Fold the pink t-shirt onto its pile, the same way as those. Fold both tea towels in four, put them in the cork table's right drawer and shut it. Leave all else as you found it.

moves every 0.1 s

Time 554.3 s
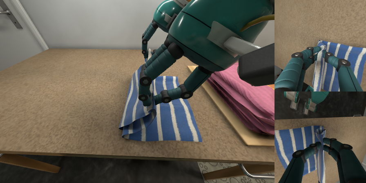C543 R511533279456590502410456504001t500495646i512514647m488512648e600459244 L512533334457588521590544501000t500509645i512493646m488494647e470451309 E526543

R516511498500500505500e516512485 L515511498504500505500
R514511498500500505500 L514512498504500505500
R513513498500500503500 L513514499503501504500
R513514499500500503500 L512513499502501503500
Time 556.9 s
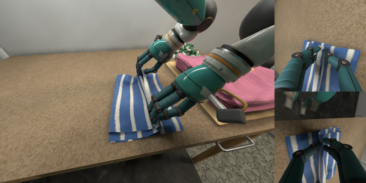C543 R515552281445583491418444487001t500495646i512514647m488512648e608476252 L505552335441578519580556522000t500509645i512493646m488494647e482474290 E514543

R501500500500500499500 L501501501500500499500
R502501501t500511493i500490496m500488494 L503501501500500498500t500488494i500507496m500509495
R503501501501500498500t500495498i500500498m500500497 L504501501500500498500t500502498i500495499m500496498
R503501501501500498500t500482500i500508500m500510499 L504501500500500498500t500514500i500485500m500484499
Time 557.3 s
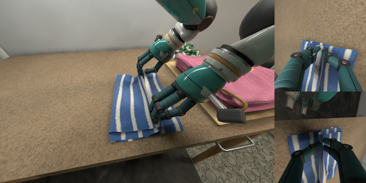C544 R516552281446584492417446487003t500493644i512514646m488512646e608476252 L506553335443580519582554522001t500510644i512491645m488493646e482474290 E514543

R503500501501500498500t500480500i500511500m500513499 L504501500501500498500t500517501i500483501m500482500
R503500501500500498500t500483501i500510501 L504501500501500498500m500484501
R503500501500500498500t500493500m500506500 L504501500500500498500i500493501m500492501
R503501501500500498500i500502500 L504501500500501498500t500502500i500498500m500498500
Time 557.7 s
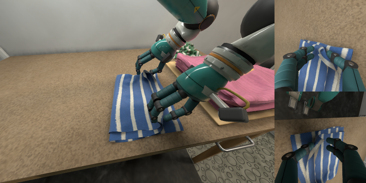C543 R517552281449586492415448487032t500475645i512524646m488524646e608474253 L508553336445581519583551522032t500525646i512476647m488476647e482474290 E514543

R503501501500500498500 L504501500500501497500
R502501502501500498500 L503500500
R502501502501499498500 L503501500500500498500
R502500501500499498500 L504502500500500498500
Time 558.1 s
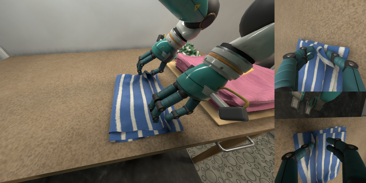C543 R518553282452587492414451486032t500475645i512524646m488524646e607474253 L510553336448583520585548522032t500525646i512476647m488476646e481473291 E514543

L502501500
hold
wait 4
R501501500
L500501500
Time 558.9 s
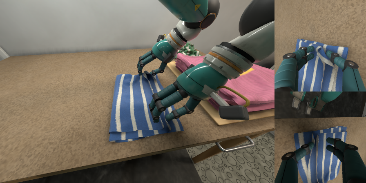C543 R519553282452587492414452486032t500475645i512524646m488524646e607473253 L510554336448583520585548522032t500525646i512476647m488476646e481473291 E514543

hold
hold
hold
R503501501501500496500e496491504 L504500500501501496500
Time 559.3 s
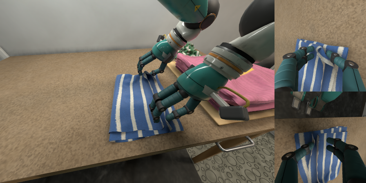C543 R519553282453588492413452486032t500475645i512524646m488524646e607473253 L510554336449584520586547521032t500525646i512476647m488476646e481473291 E514543

R507501501502501492500 L508500500502502492500
R508501501502501490500 L509500501502502490500
R508502501501500490500 L508502501501501491500
R508501502501500491500 L509500501501501491500
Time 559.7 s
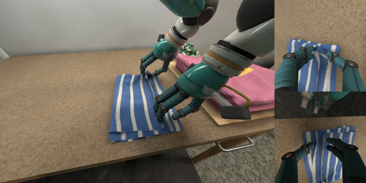C543 R523554283466594495407466485032t500475645i512524646m488524646e604468256 L514555336461589523592534521032t500525646i512476647m488476646e477470294 E514543

R508501502501500491500 L509499501501502491500
R508500501501500491500 L508500502501502491500
R508500501501500491500 L509500501501501491500
R508500502502500492500 L509500501501501492500
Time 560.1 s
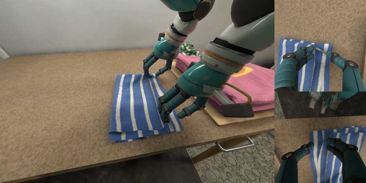C543 R527554283479598497404478485032t500475645i512524646m488524646e601465259 L519554336474593526596521519032t500525646i512476647m488476646e472467296 E514543

R508500502502500492500 L508499501502502492500
R509499501501500492500 L508499501501502492500
R509499501501500492500 L509499501501501492500
R508500501501500493500 L509500501501501493500
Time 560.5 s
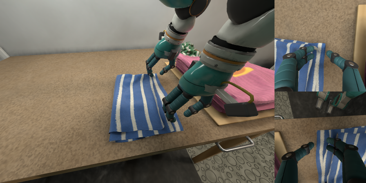C543 R531554284490600499402490484032t500475645i512524646m488524646e599462260 L523554337486595528598509517032t500525646i512476647m488476646e468466298 E514543

R508500501501500493500 L509499501501501493500
R508499502501500493500 L508499501501501493500
R508499502501500493500 L508499501501501493500
R508499501501500494500 L509499501501501494500
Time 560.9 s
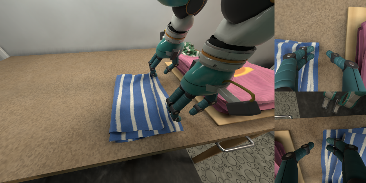C543 R535554285501600500401501484032t500475645i512524646m488524646e596460262 L527554337496595530599499516032t500525646i512476647m488476646e466465299 E514543

R508499501501500495500 L509498502501501495500
R508498501501500495500 L508498501501501495500
R507498501501500495500 L508499501501501495500
L505499501
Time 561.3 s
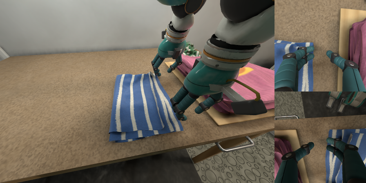C543 R538553285508600502402508484032t500475645i512524646m488524646e595458263 L531553338503595531599492514032t500525646i512476647m488476646e464465299 E514543

hold
hold
hold
R495490501500500498500 L494490500498500498500
R489481503500500496500e485485507 L489481501497500496500
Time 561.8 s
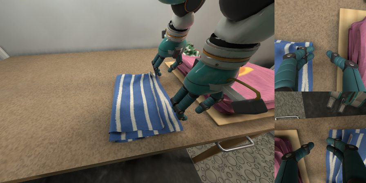C543 R538552285509600502402509484032t500475645i512524646m488524646e594457263 L530551338505595530599491514032t500525646i512476647m488476646e462464300 E514543

R485482503500500495500 L486482502497501495500
R484489500500500496500 L485490500497501496500
R482495499 L484496499e480491504
R479499499 L484498499500500499500e483491503
